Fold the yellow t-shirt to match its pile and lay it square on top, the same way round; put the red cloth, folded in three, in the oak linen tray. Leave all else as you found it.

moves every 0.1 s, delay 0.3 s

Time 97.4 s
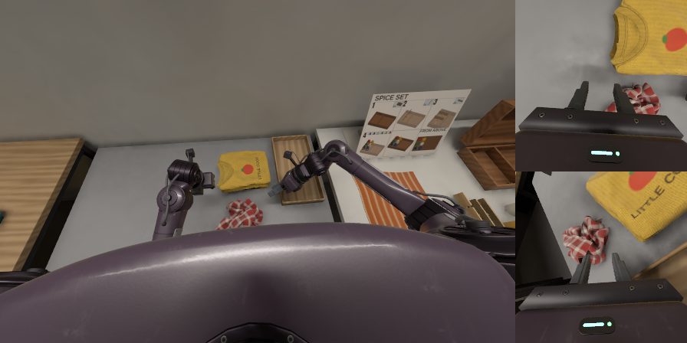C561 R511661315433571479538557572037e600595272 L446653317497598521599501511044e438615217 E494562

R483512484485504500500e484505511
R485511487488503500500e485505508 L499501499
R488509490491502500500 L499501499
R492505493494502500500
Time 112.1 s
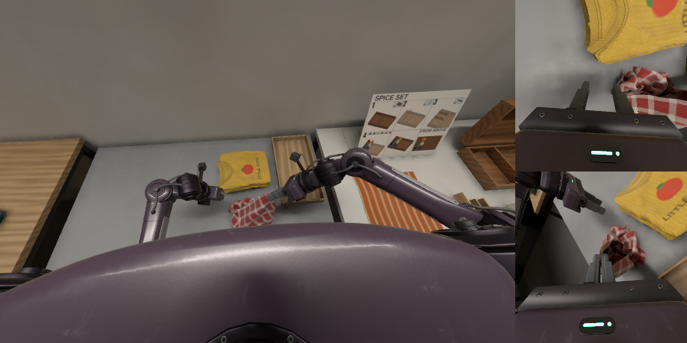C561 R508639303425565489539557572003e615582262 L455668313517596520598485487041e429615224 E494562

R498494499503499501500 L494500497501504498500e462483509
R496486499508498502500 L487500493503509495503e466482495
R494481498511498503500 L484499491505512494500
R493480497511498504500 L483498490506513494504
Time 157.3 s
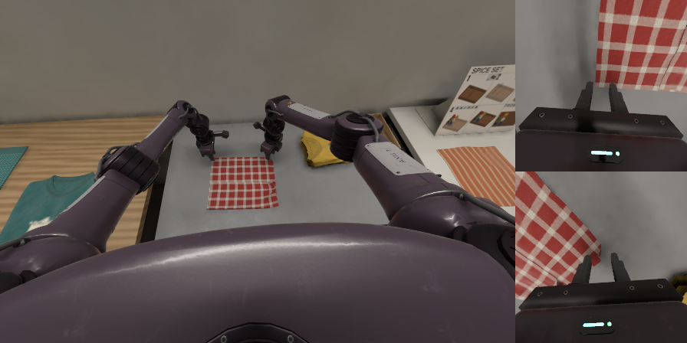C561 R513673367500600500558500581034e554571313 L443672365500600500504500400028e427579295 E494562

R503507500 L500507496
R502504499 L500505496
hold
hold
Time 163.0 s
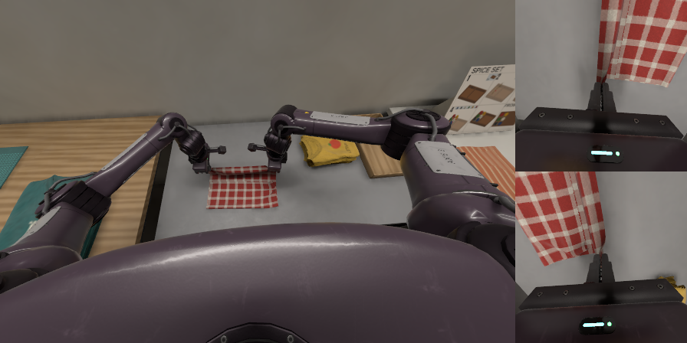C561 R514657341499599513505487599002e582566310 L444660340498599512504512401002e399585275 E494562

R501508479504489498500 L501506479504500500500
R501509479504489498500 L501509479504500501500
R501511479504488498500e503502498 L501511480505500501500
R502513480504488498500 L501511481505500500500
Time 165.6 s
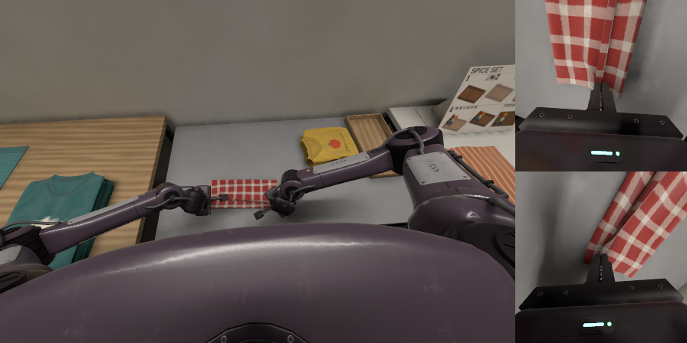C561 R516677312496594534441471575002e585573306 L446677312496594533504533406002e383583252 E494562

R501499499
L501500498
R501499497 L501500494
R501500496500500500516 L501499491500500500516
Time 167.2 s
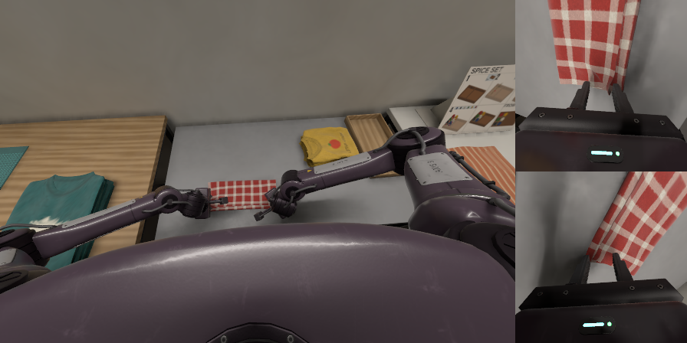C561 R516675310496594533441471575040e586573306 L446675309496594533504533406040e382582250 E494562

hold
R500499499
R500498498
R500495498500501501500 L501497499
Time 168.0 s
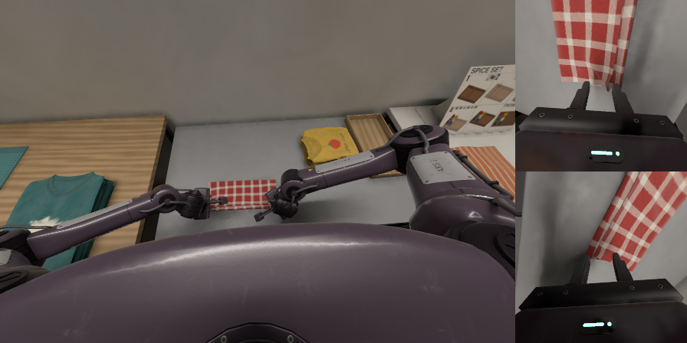C561 R516671309496594534442470576040e587571306 L446672308496594533504533406040e381582249 E494562

R501493505494509501500 L501488500498500500500
R500496511493510501500 L500492505495501500500
R499497516493510502500 L500495511493501500500
R500498519493510502500 L501497516492500500500
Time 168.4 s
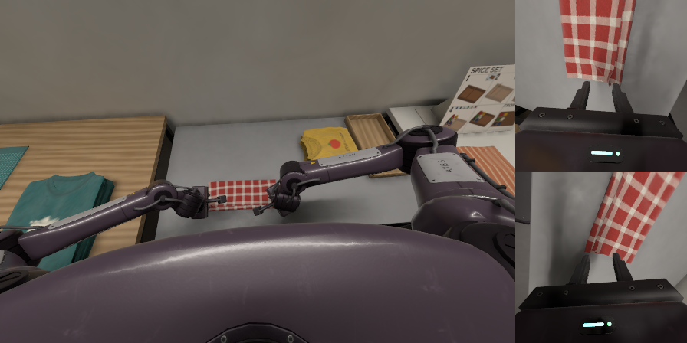C561 R517664309497596529450473583040e588571306 L446666307496594533504533406040e380580249 E494562

R500499519493510501500 L501497519492500500500
R500499517493510501500 L500497520493501500500
R500500516494510501500 L500499519493501500500
R500503514494510501500 L501501517492500499500e513498525
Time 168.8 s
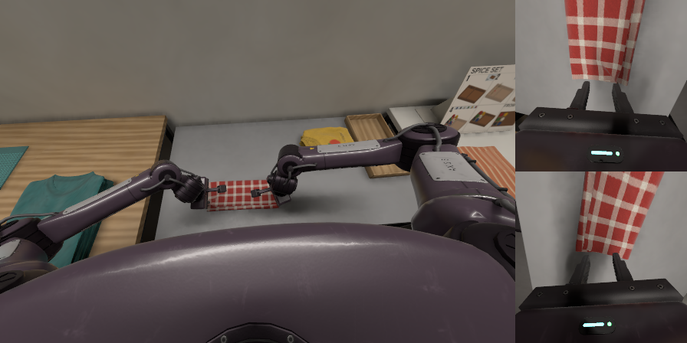C561 R516663317498598519465482592040e588570306 L446664313497597523503523403040e384583255 E494562

R500507513494511501500 L501504515493500499500e512493526
R501510513495511500500 L501508515493500500500e512493525
R501511512495510500500 L501511513494500500500e513494523
R500510509495508500500 L501511511495500499500e511494520
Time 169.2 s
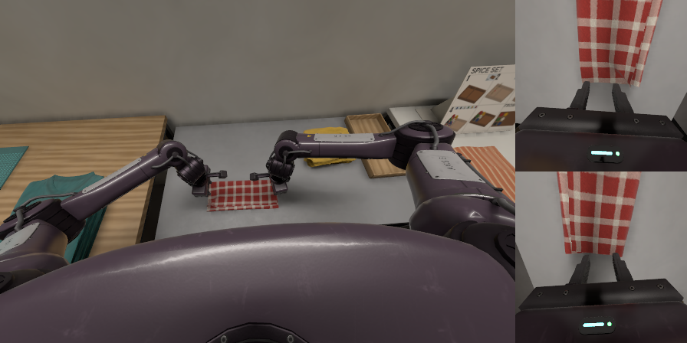C561 R516665324499600509480491598040e586570307 L446664321499599511503511401040e390585265 E494562

R500508506497506500500 L501510509496500499500e510495516
R500505504498504500500 L500506505498500500500e508497511
R500503502499502500500 L500503502499500500500
R501501500500501500500
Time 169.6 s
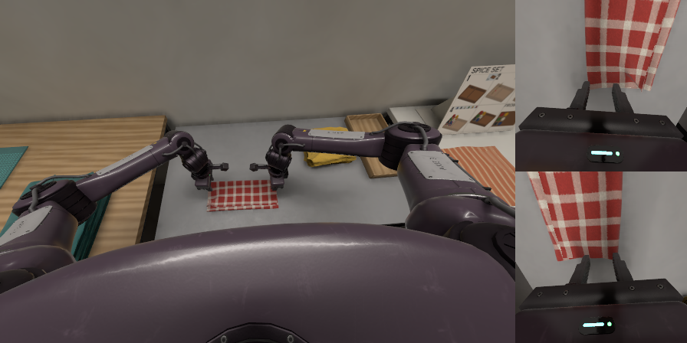C561 R516669329500600501494499600040e582572308 L446669327500600502503502400040e395581275 E494562

hold
hold
R500501499 L501501498500500501500
R499502499 L501502498500500503500
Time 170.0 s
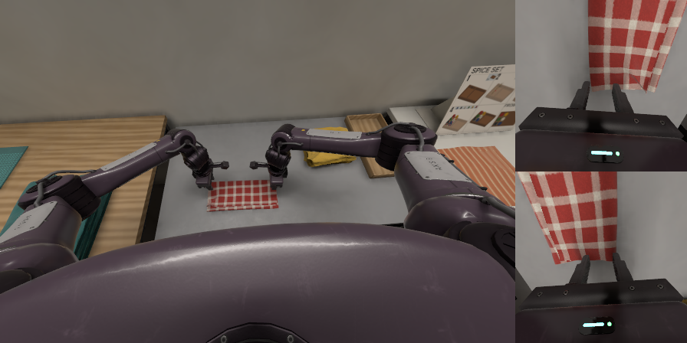C561 R516671330500600500497500600040e580573308 L446671328500600500503500400040e397581277 E494562

R499504499500499500500 L501504497500499505500
R498505499 L501505497500499506500e511500510
R497506498 L502506496500499507500e513498513
R497506498501499500500 L502506496500499507500e514499513
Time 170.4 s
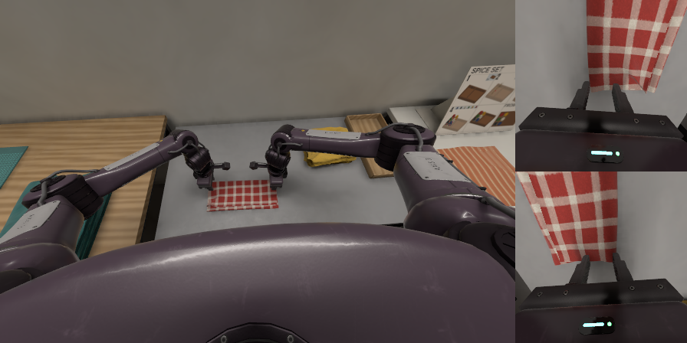C561 R515672330500600500497500600040e580573308 L446672328497600500503500400040e398581278 E494562

R498506499 L501506496499499507500e515500512
R498505499500499500500 L501505496500499507500e515499511
R498504499 L501503497500499506500e512498509
R499503498500499501500 L501502497500500504500
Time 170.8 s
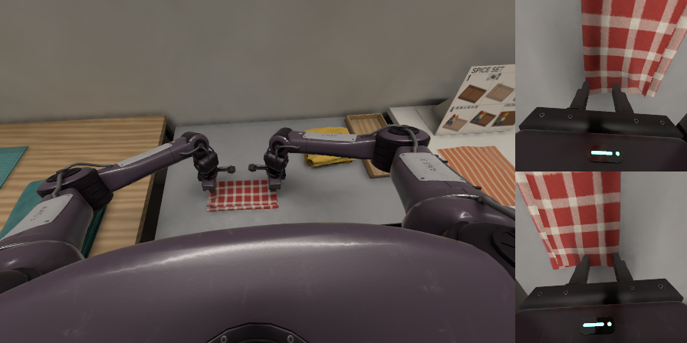C561 R514675329500600500496500600040e578574308 L447675327486599499505500400040e402581282 E494562

hold
R500499499
hold
hold
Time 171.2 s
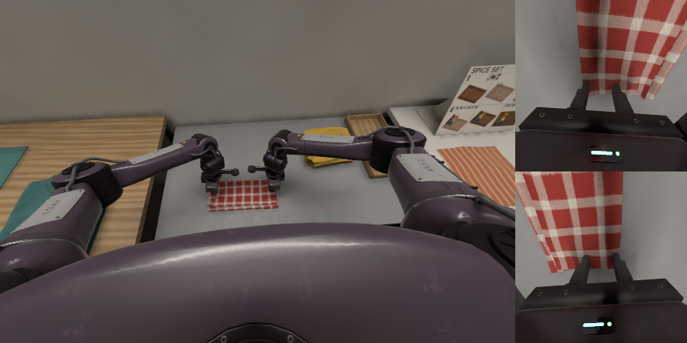C561 R514677329499600500494500600040e577575308 L447677326479598499505500400040e407581286 E494562

hold
R500501499 L500501499
L499502499
L499502499
R500501499 L499502499
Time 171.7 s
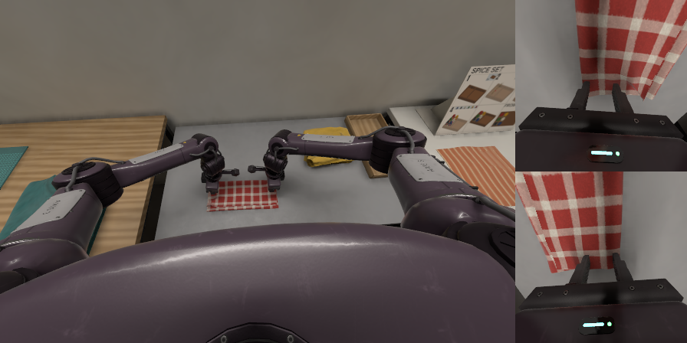C561 R513677329499600500494500600040e577575308 L447677326479598499505500400040e407581286 E494562

L500503499
L500503499
R500500499 L499503499
R500501499500500500494 L499503499500500500494
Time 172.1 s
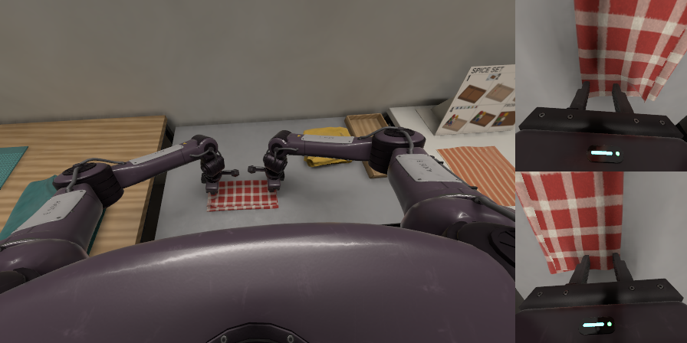C561 R513677329499600500494500600040e577576308 L447678326479598499505500400040e407581286 E494562

R500502499
R500501500
R500501500
hold
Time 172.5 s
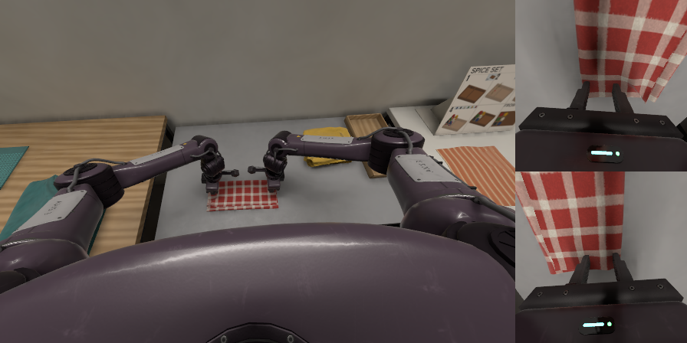C561 R513678330499600500494500600040e577576308 L447679326479598499505500400040e407581286 E494562

R500501499 L499502498
R500501500500500500494 L499502498500500500494
hold
R501501499
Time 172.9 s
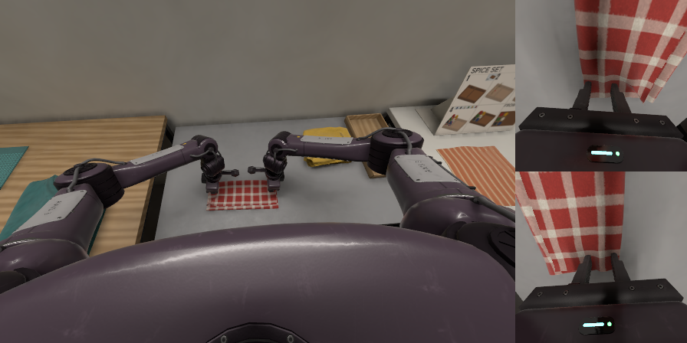C561 R513679330499600500494500600034e576576308 L447679326479598499505500400034e407581286 E494562

L499503498
R501502499500500500495 L499503498499500500494
hold
hold
R501502499
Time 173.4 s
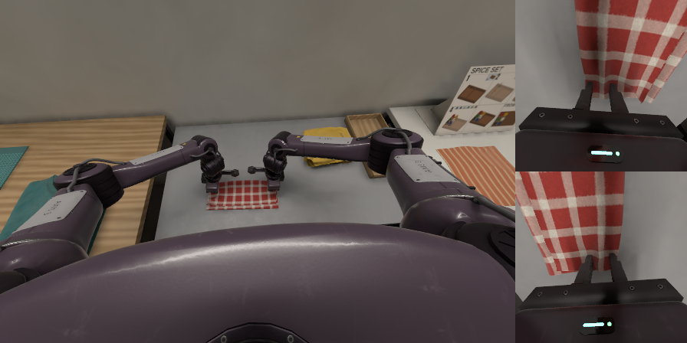C561 R513679330499600500494500600028e576576308 L447679326479598499505501400028e407581286 E494562

R501502499500500499493 L499503498500500501494
L499502498
R501502499500500500494 L499502497500500500494
L499503498
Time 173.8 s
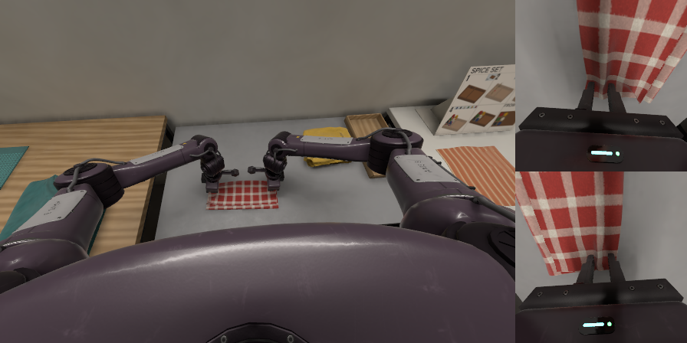C561 R513679330499600500494500600018e576576308 L447679327479598499505500400018e407581286 E494562

R501502498500501500494 L499503498499500500494
R501502498500501500494 L499503498499500500494
L499503498
hold
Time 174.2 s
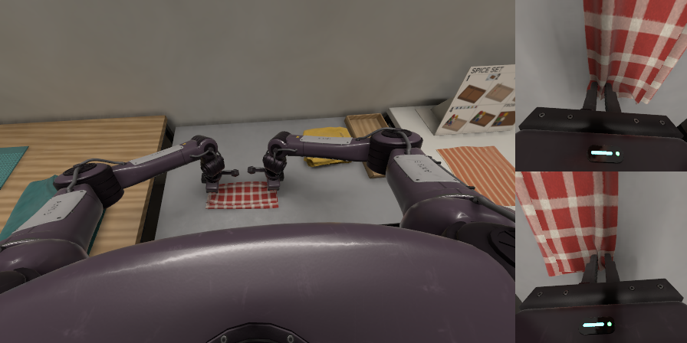C561 R513679330500600500494500600006e576576308 L447679327479598499505501400008e407581286 E494562

R502503498
L499502498
R502502498
L499503498
hold
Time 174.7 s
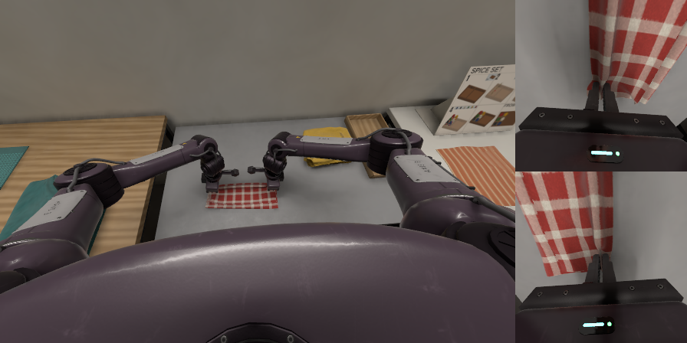C561 R513679330499600501495499600004e576576308 L447678327479598499505500400007e407581286 E494562

hold
L499502498500500501490
hold
L499503498
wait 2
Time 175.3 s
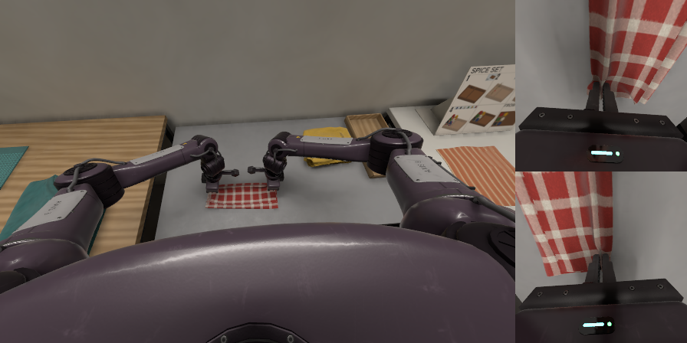C561 R513679330499600500495499600004e576576308 L447678326479598499505500400006e407581286 E494562

L499502498
R502503498
hold
L499503498
R502502498
hold
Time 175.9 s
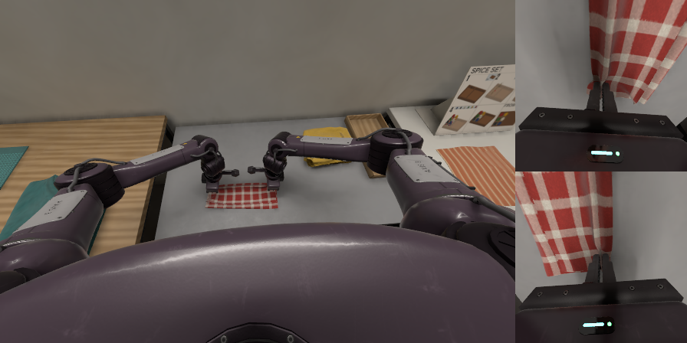C561 R513679330499600501495499600004e576576308 L447678326479598499505500400004e408581286 E494562

hold
L499502498
R502503499
hold
R502502498 L499503498
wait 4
L499502498
R502503498
hold
L499503498
hold
R502502499
hold
R502503498
L499502498
hold
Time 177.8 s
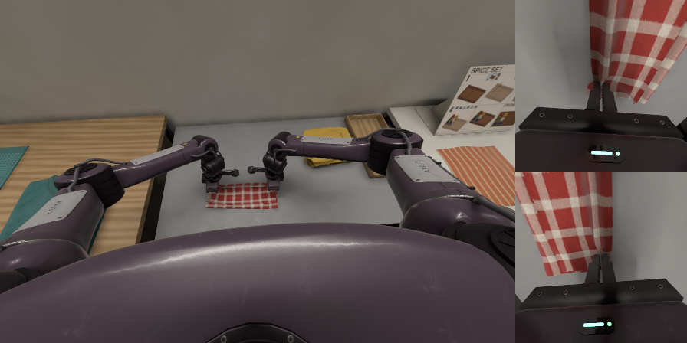C561 R513679330499600500495500600004e576576308 L447678326479598499505500400004e408581286 E494562

hold
R502502498 L499503498
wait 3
R502503499 L499502498
hold
hold
L499503498
R502502498
hold
hold
R502503499
hold
hold
R500500500500500500500
hold
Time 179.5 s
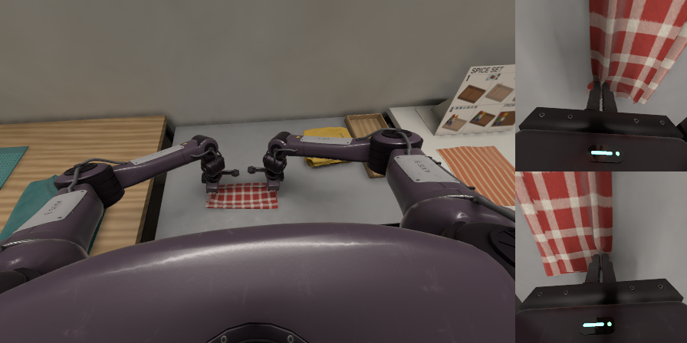C561 R513679330499600500495500600004e576576308 L447678326479598499505500400004e408581286 E494562

hold
hold
R501500499
R500499499
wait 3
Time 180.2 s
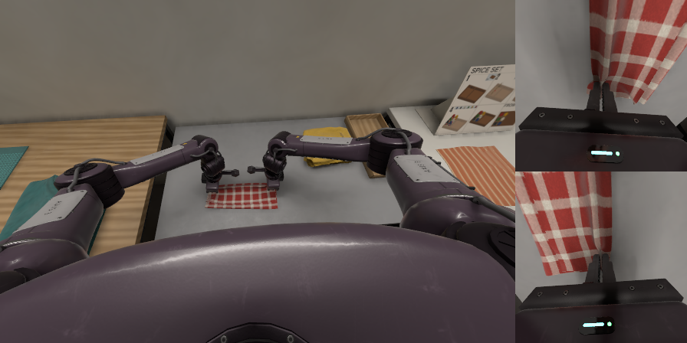C561 R513679330499600500495500600004e576576308 L447678326479598499505500400004e407581286 E494562

R500500500500500500508
hold
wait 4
R500500499500500500494
R500500499500500500494
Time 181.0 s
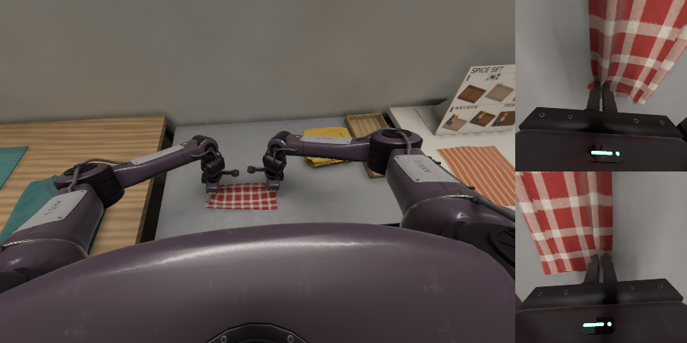C561 R513678330499600500495500600006e576576308 L447678326479598499505500400004e407581286 E494562

R500500499500500500494
hold
hold
hold
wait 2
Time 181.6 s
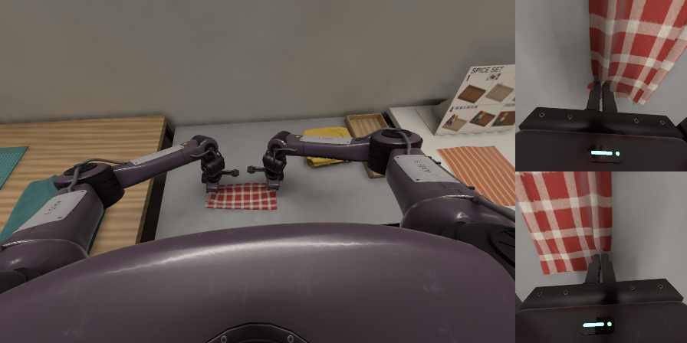C561 R513678330499600500495500600004e576576308 L447678326479598499505500400004e407581286 E494562

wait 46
R502500498 L499500498
R503499496500500499500 L499498497e499495503
R502493495 L499493495e497490505
R501487494 L499487494e495486506
R501485494 L500485494e496485507
R501485494 L500485494e497485507
R501485495 L499485494e497484507
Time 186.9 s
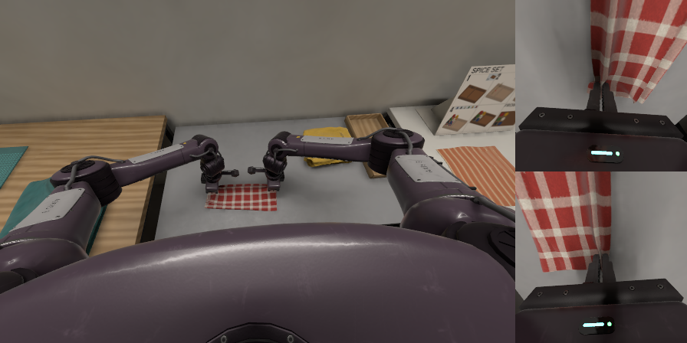C561 R513677329500600500495500600004e577576307 L447677325479598499505500400004e406579286 E494562

R500485495 L499485495499499499500e497483507
R501486494500500499500 L500485495e497483506
R501486495 L500486494500500500500e499484506
R501489496 L500490495e500488505
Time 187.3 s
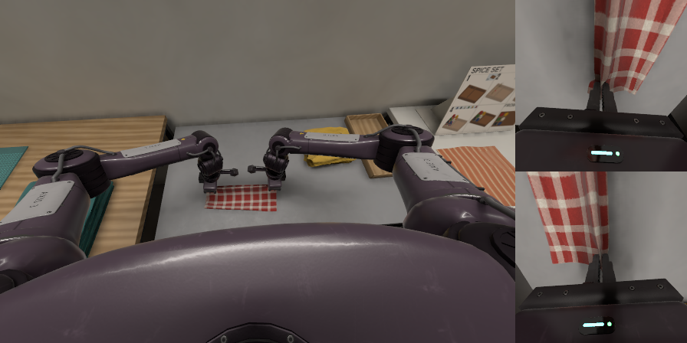C561 R514671327500600500495500600004e580574308 L447670323479598499505500400004e404572289 E494562

R501494497 L500493497e501492504
R500497498
R500499499
hold
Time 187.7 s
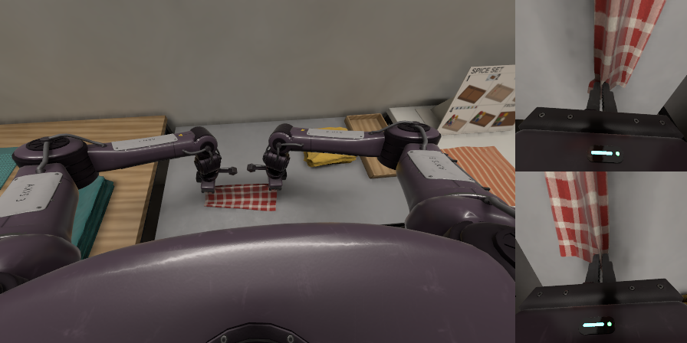C561 R514665325500600500495500600004e581572308 L447665321480598499506500400004e403565291 E494562

hold
R500501500 L500501500
R500503502 L500503501e505496505
R500507504 L500507503e509494508
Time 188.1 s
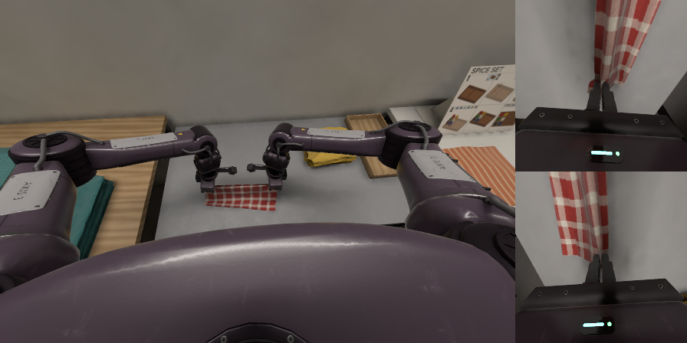C561 R514665324500600500495500600004e581571308 L447664321480598498506500400004e403564292 E494562

R500511505 L500510506
R500512505 L500512506
R499512505 L499513505
R499512504 L500513504
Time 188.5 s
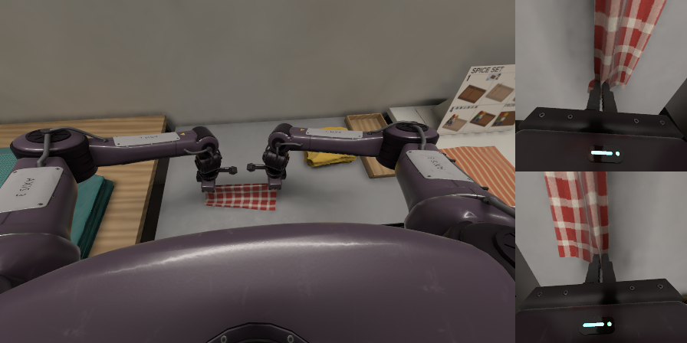C561 R514666326500600500495500600004e580572308 L447666322479598498506500400004e404563293 E494562

R500512504500500500500 L500512504
R500512504 L500512504
R499512503 L500512503
R499509502 L501509502
